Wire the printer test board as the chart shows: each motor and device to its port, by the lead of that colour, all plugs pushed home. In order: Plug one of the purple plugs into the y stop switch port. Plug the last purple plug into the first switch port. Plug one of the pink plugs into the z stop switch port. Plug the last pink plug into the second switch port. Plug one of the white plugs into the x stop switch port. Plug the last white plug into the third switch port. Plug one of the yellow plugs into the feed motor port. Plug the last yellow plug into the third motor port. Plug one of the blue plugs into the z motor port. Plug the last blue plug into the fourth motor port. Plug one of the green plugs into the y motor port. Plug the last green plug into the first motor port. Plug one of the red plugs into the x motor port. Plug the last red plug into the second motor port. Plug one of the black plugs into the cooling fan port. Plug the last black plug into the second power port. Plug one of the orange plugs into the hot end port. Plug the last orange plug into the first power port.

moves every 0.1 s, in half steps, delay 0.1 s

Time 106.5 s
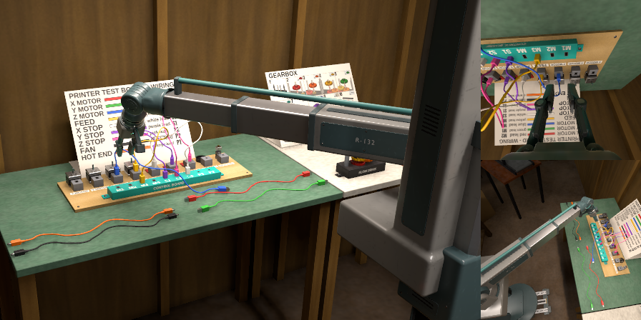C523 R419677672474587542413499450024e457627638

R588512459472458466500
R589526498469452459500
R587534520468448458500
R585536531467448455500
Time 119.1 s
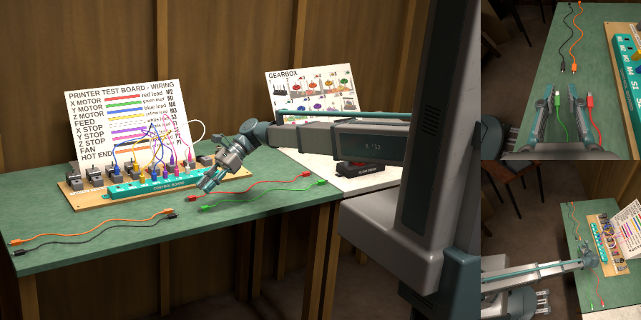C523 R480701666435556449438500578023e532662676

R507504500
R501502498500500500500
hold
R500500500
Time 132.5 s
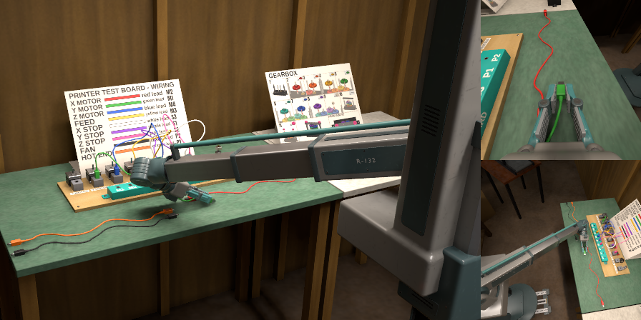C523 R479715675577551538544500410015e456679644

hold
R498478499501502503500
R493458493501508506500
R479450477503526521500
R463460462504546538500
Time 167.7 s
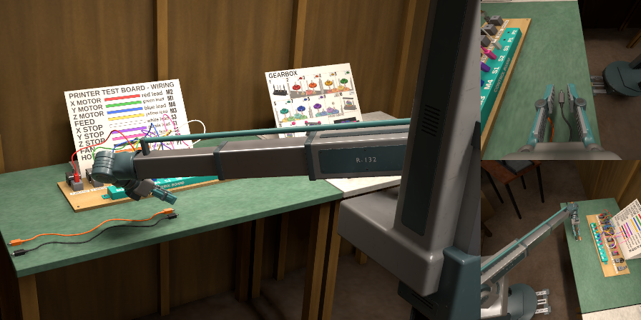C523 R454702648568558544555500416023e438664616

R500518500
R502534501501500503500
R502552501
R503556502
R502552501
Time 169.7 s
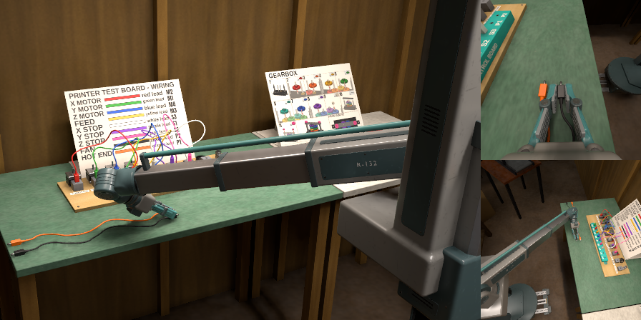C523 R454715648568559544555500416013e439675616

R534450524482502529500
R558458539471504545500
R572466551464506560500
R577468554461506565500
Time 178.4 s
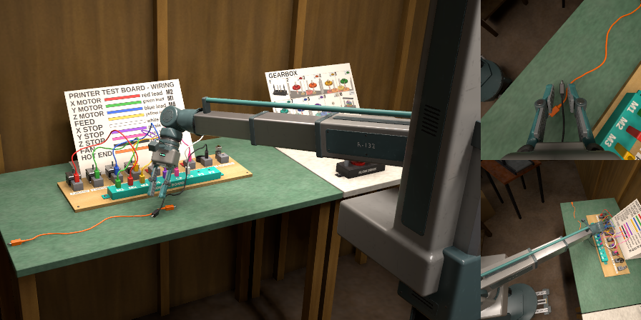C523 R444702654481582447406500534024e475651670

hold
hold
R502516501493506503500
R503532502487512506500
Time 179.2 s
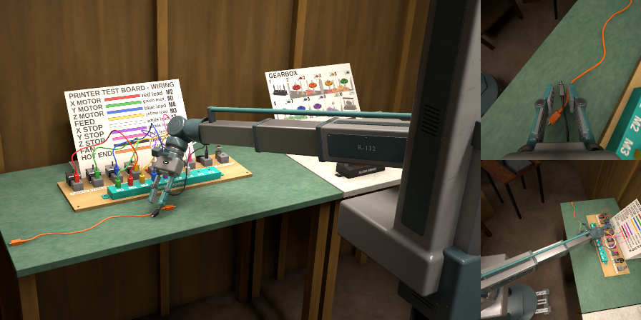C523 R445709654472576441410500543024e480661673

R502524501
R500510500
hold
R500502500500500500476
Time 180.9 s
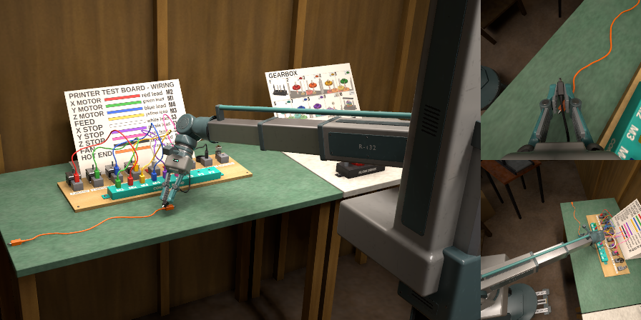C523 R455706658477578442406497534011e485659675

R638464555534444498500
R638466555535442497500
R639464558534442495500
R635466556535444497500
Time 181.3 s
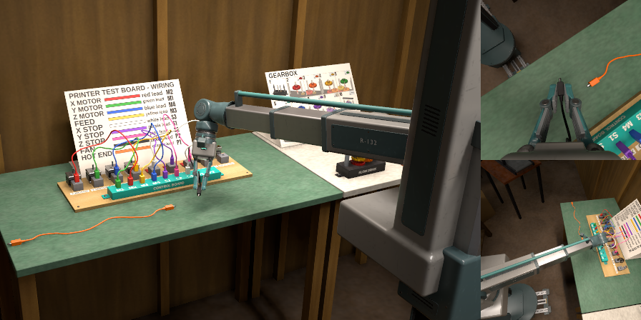C523 R478700668495589455400494500011e498647677

R619470559542448501500
R594476560551454506500
R557484563559462512500
R521490563565472520500
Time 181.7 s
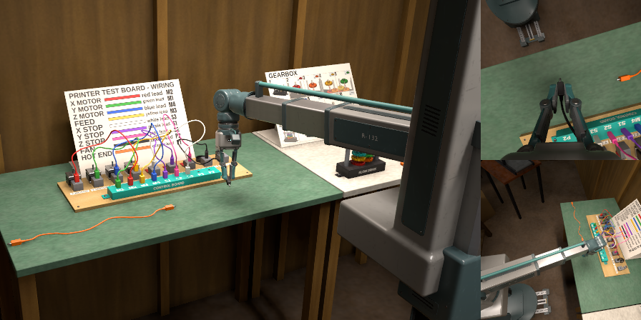C523 R498695678504598479405497469011e512638674

R494498561568480527500
R477500559570484531500
R468502558569488533500
R461504561568488534500
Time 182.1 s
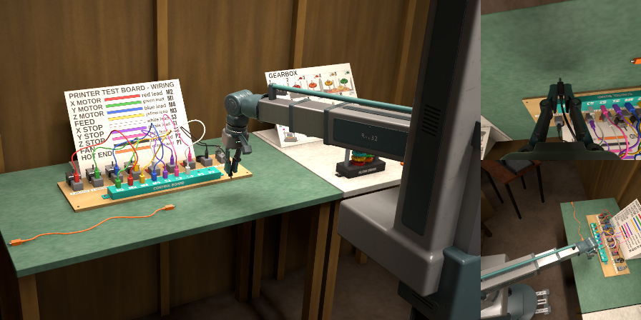C523 R498695689489598519410498456011e521636662

R455510571567490536500
R448516581564492537500
R444522588553494532500
R446526589539496525500
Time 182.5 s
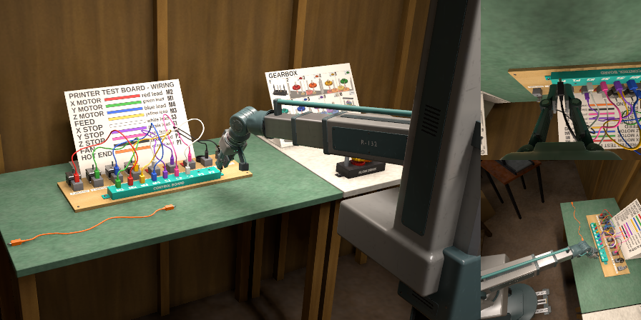C523 R490697702469579553413499450011e526645655

R454524575521498516500
R466518557
R480510532
hold
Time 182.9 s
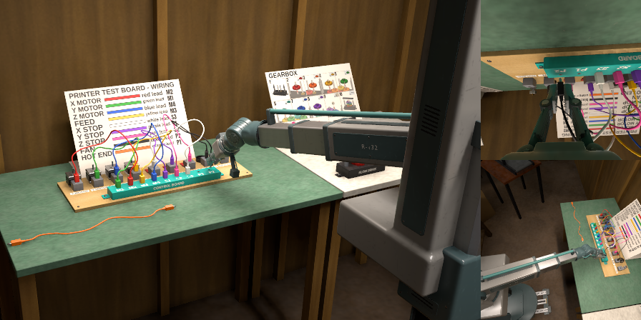C523 R483700713462569562414498449011e522655661

hold
hold
hold
R500508500
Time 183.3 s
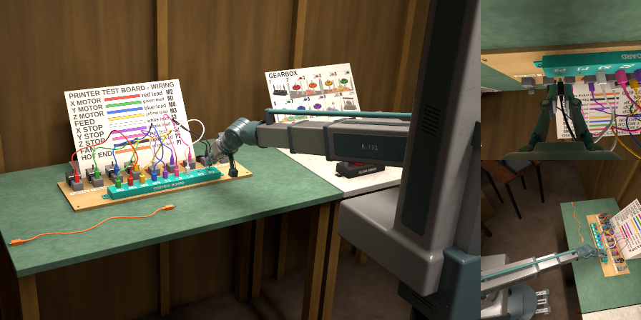C523 R482701715461569562414498449011e521656663

R498514499
R497518501
R497516501
R500512500
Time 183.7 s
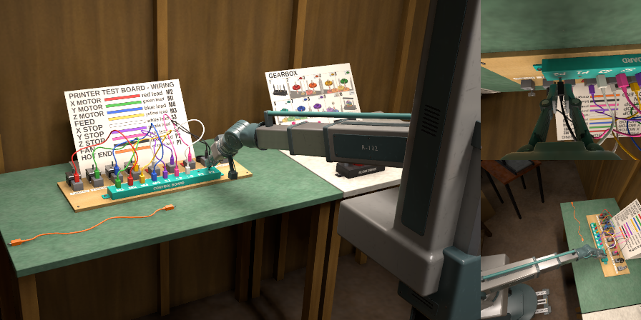C523 R482703715461569562414498449011e521657663

hold
hold
hold
R500510500
R500516500
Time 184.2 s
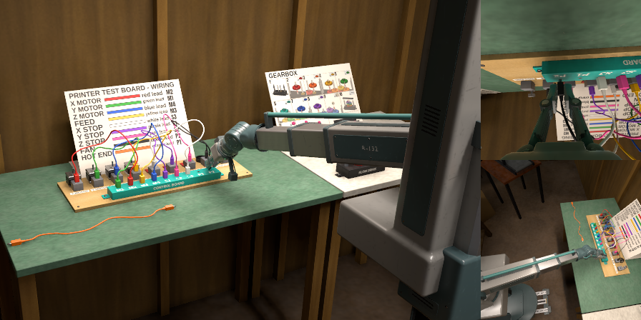C523 R482703715461568562414498449011e521658663

R500522500
R500524500
R499522502
hold
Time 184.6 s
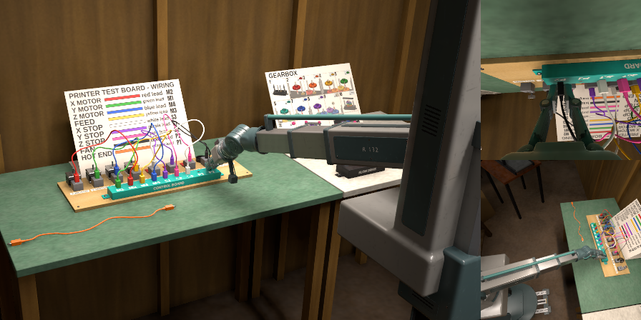C523 R482705715461567563414497449011e521660662

R499510502
R499504502
R500500500
R500496500
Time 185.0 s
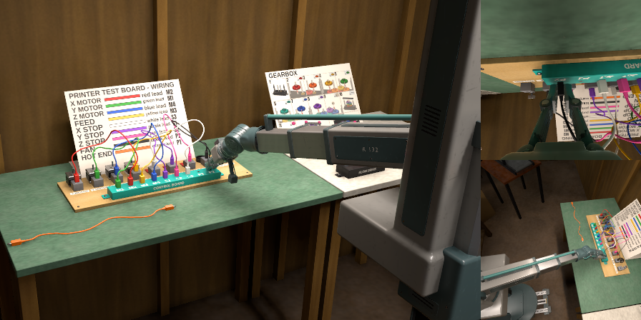C523 R482705715461568562414497449011e521660662

hold
hold
R500496500502500501514
R500496500502500501508
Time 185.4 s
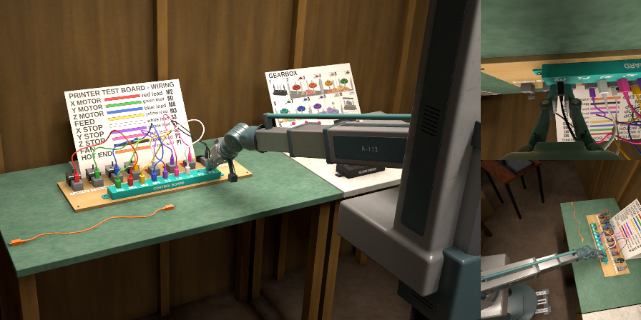C523 R482705715462569562414498449011e521659663

hold
hold
R501500498
R508488488
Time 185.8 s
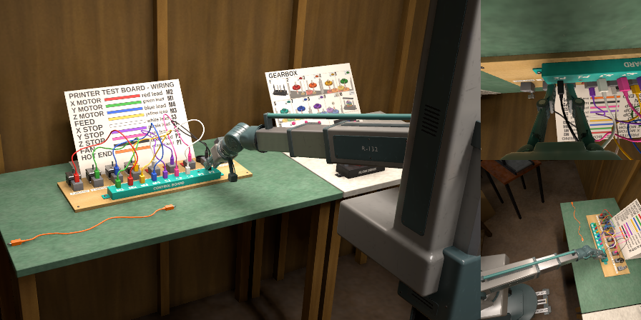C523 R482704715461568562414498449019e521659663

R517472473
R531448451
R541428432
R543414414496494495500
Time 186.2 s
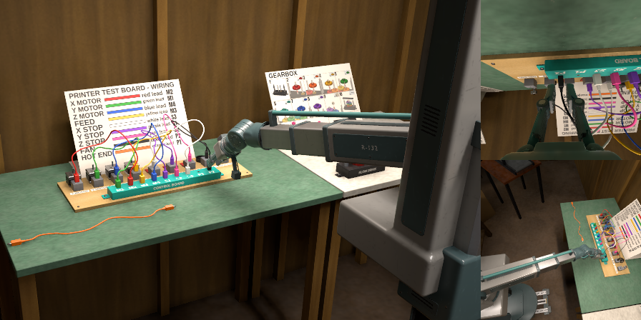C523 R485699709461568562414498449019e524655659

R539412406490488486505
R516438413481474471500
R491468425474462459500
R467496441469454452500
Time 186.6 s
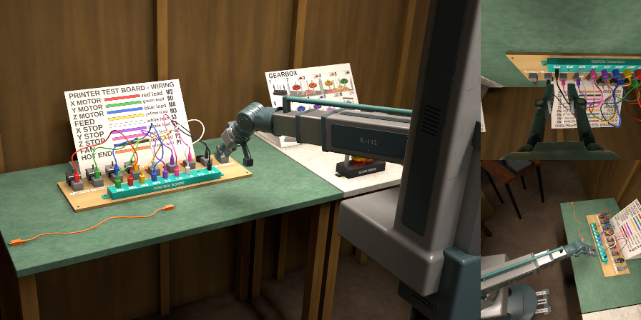C523 R491685694463576553419503441024e531640647

R455510452466450450500
R452518460464450449500
R451522462465450447500
R450524463468450446500
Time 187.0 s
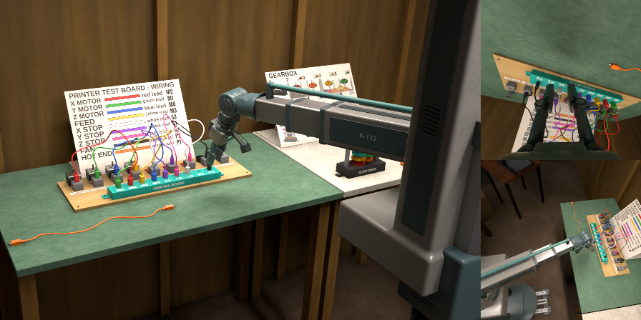C523 R484687685478594527442510419024e518632652

R447524464470450443500
R447526464473450442500
R445526463478452441500
R445526463484452440500
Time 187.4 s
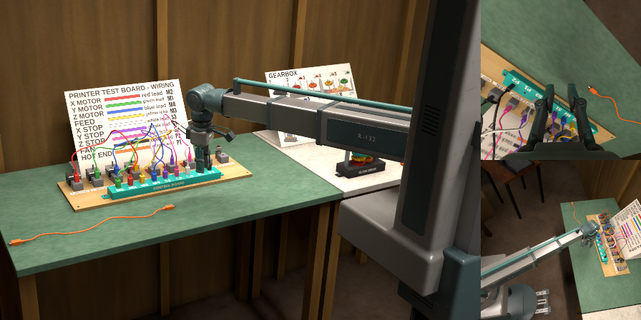C523 R475691678506600508472509404024e495632659

R445526463489452439500
R443526463497452438500
R443528463501450439500
R441528462506450439500
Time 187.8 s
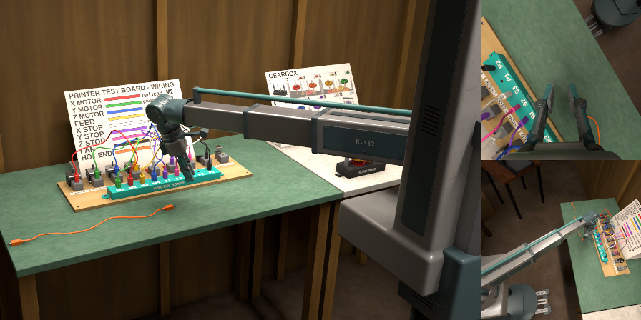C523 R466695672539591509505508400024e468639655

R443526463509450442500
R443526463511452443500
R446524466510456447500
R456520472509464456500
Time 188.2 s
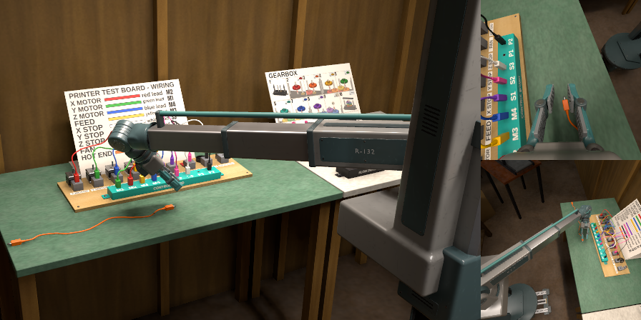C523 R455700665563572529537505407024e445653641

R468514480506474468500
R483508489505484482500
hold
hold
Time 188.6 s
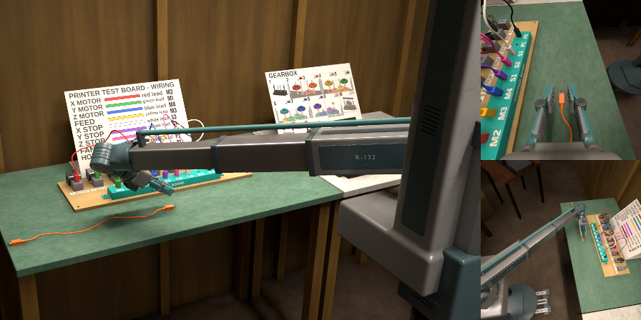C523 R450702662570558542551500414024e434664630

R500502500
hold
hold
hold
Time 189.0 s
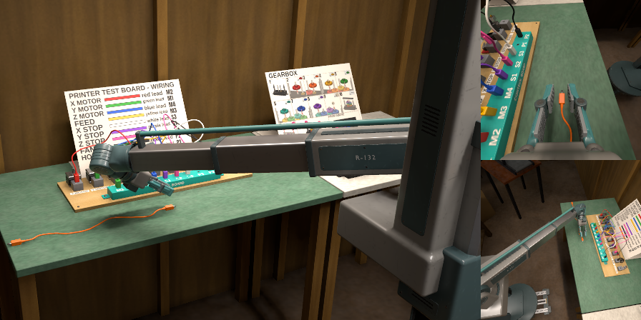C523 R450703662570557543552500414024e433665630

R500516500498502503500
R500532500497506505500
R499550502496508507500
R499556502494508506500
R500550500
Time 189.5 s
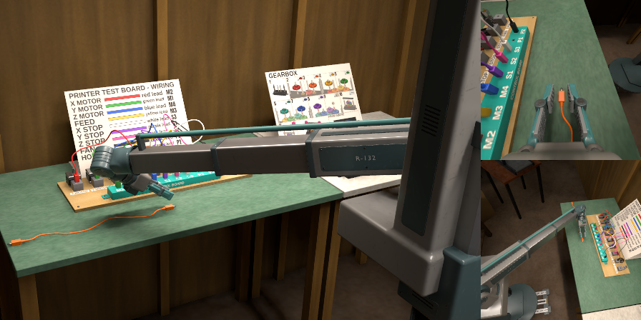C523 R450707662570560540549500413024e433668631

R500538500
R500522500
hold
hold
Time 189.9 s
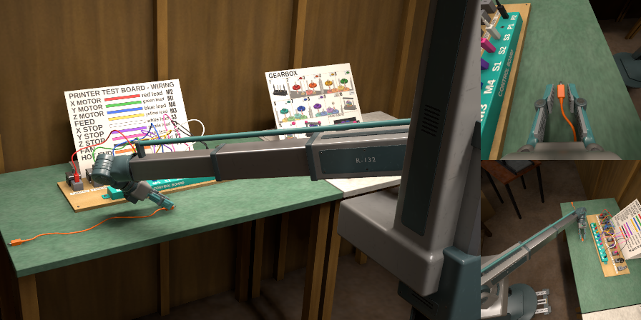C523 R450714662569562537548499412024e433673632

R500500500500500500476
hold
hold
hold
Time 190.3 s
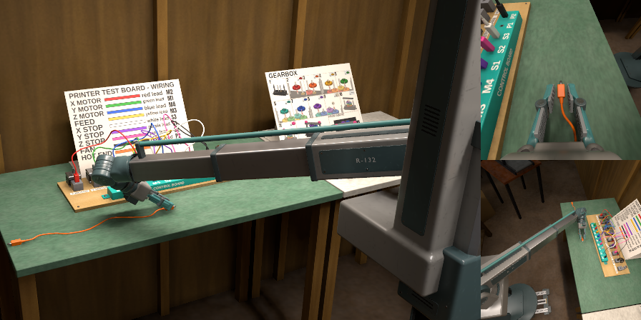C523 R450715662569562537548499412019e433674632

hold
hold
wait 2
R505478503500500504500
R513458509495502511500
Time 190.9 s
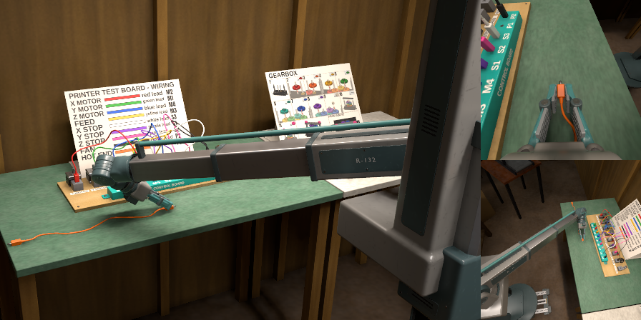C523 R450715662569562537548499412013e433674632

R540450526486502529500
R569458544476504549500
R588464559469504563500
R595466563465504570500
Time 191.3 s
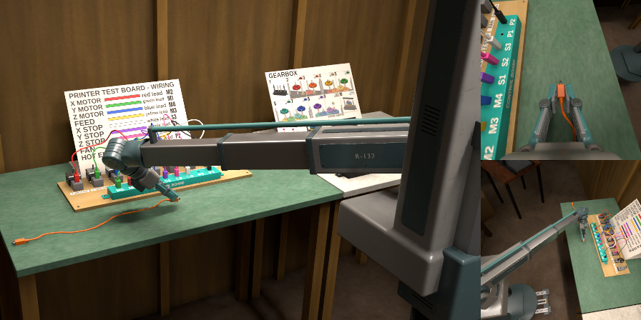C523 R456708666560574532547500411013e444661638

R595466563465504570500
R597466564466506571500
R601468572468508572500
R607472578469512570500
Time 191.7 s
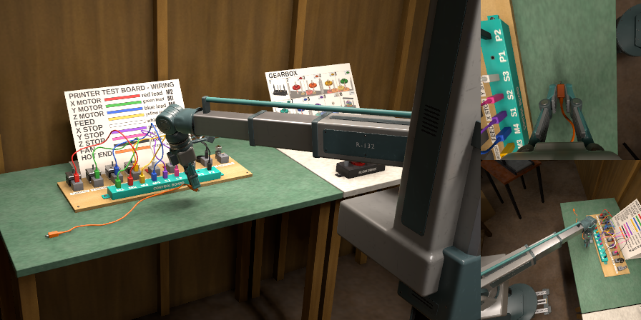C523 R473702677524596512544500410013e480644657

R610478587473516568500
R613482594478520564500
R614486597482522562500
R614488599484524559500
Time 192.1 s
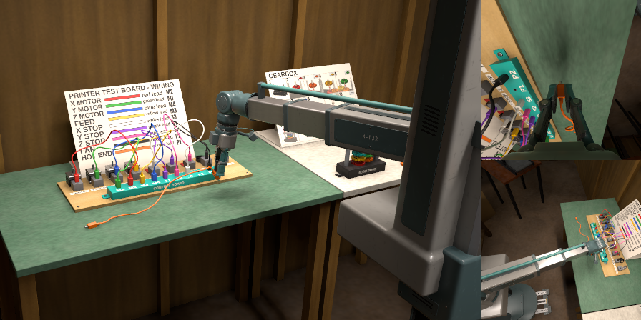C523 R492698692482598494535501406013e519639676

R607492604483526556500
R591494613485528550500
R542496627488530537500
R491502637492530523500
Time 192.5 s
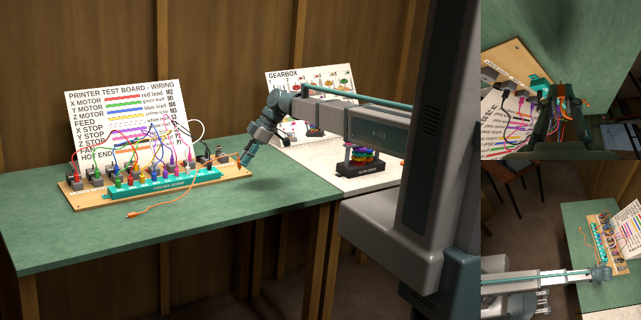C523 R511696710449585490520501402013e552644694

R445510638495526511500
R426516633497520505500
R427520622499512502500
R435520608
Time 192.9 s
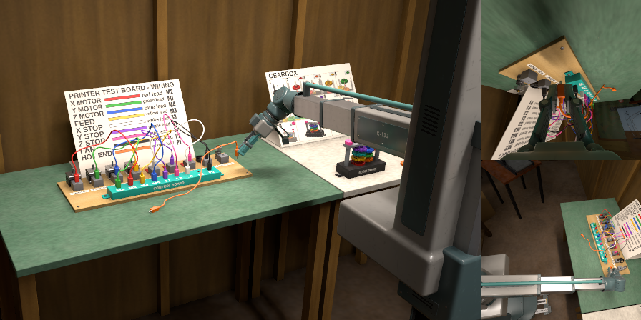C523 R506697734439579496504498400013e551648714

R451518585
R464514560
R480508532
hold
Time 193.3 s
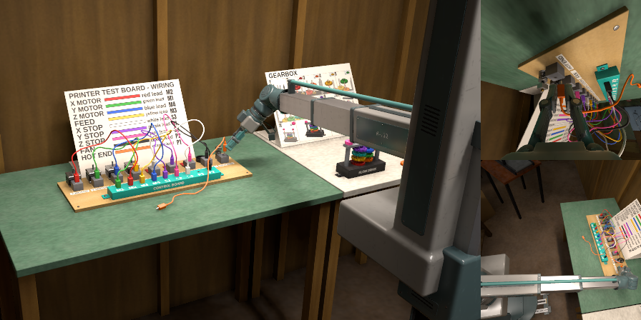C523 R496700750439579497502498400013e542652730

hold
hold
hold
hold
R502508501
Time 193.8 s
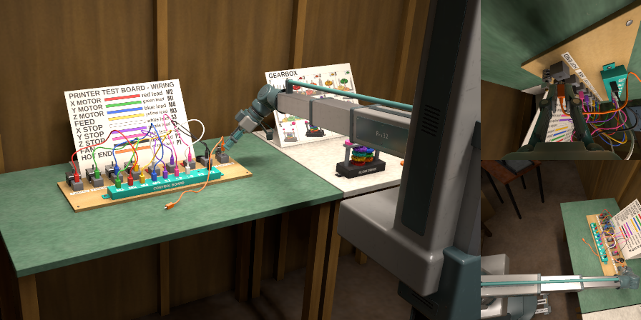C523 R495701752438579498502498400013e541652731

R503514499500502500500
R502520501
R500518500
hold
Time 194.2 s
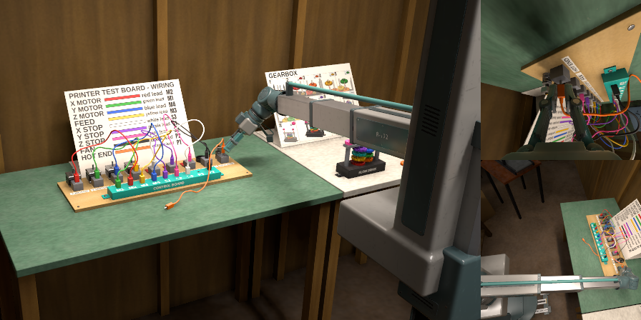C523 R495703752438579498501498400013e541654731

hold
hold
R500510500
R500518500
R500522500
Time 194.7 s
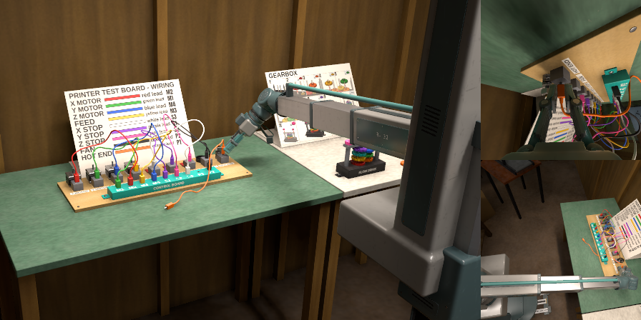C523 R495704752438578498501498400013e541655731

R500524500
R498522499
hold
R498510499
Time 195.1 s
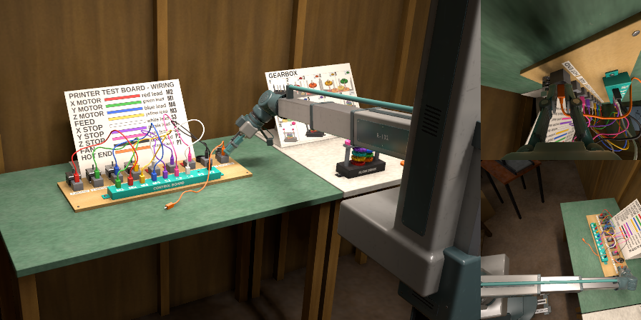C523 R495705752437578499501499400013e541657731

R500504500
R500500500
R500498500
R498496499
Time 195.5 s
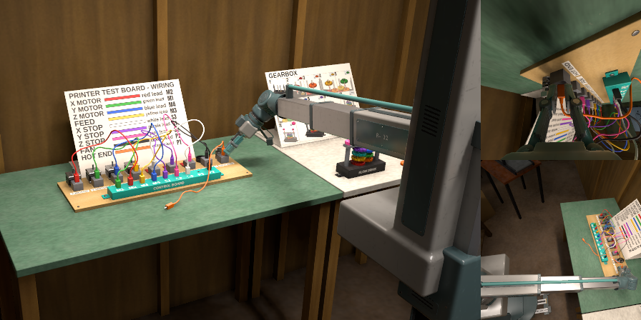C523 R495705752438579498501498400013e541656731

hold
hold
R500498500499500502514
R500498500499500502508
hold
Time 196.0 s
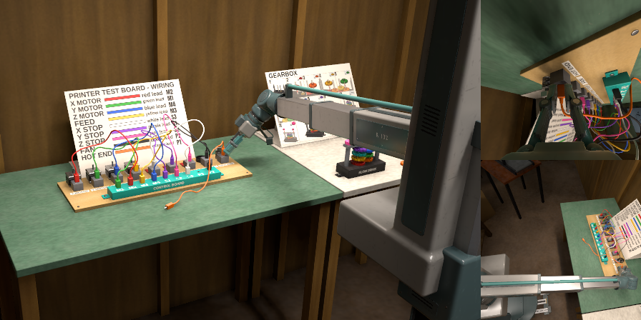C523 R495705752439579498501498400013e541656731

hold
hold
R500500500
R507492500
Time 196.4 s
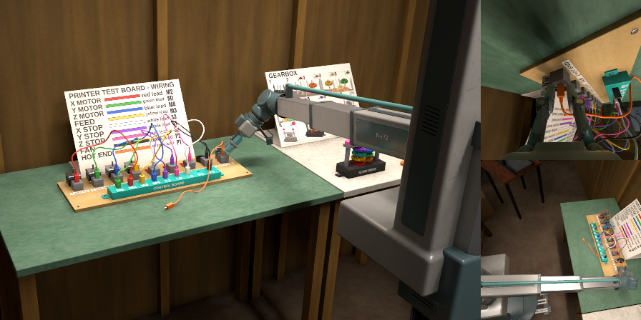C523 R495705752438579498501498400021e541656731

R519476500
R537452502
R557426503
R573406494
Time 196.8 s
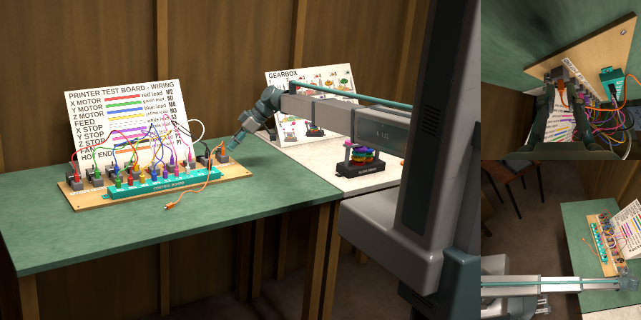C523 R499700752438579498501498400021e543653731

R581396478
R572402446500498500503
R554422409
R532446376500500500500
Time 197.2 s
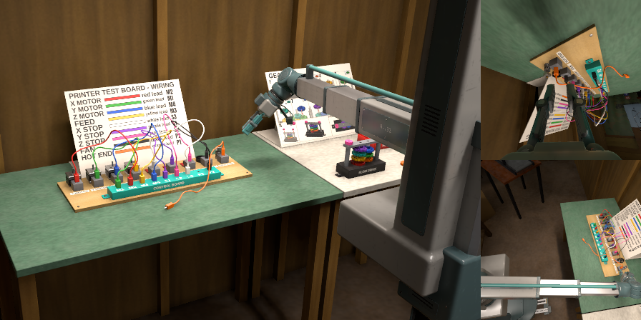C523 R512682747438579498501498400021e555637727

R515462358
R500476355495512492500
R482490361487526482500
R469504378482542472500
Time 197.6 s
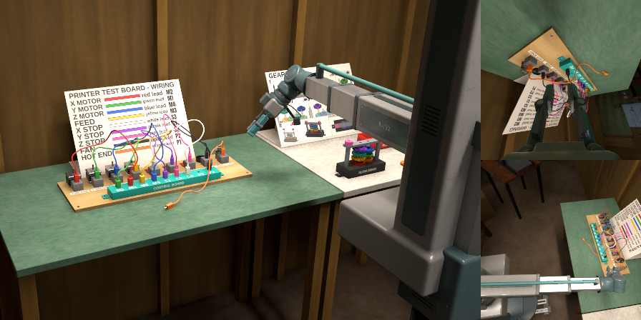C523 R515676722440580499497497400024e560630703

R458514402477552466500
R455522426476558463500
R450526444474560462500
R450528452473560461500
